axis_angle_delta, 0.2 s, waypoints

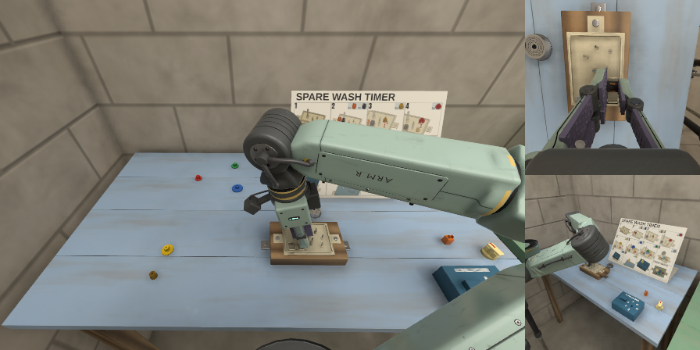R 513 42 80, 11 -26 -96, -94 -35 -1, 13. Base. Camera 235 29 478, 71 26 -65, 35 -94 0

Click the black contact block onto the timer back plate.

position: 0.0 0.0 -0.9; gripper: 0.0
base: 0.0 0.0 0.0
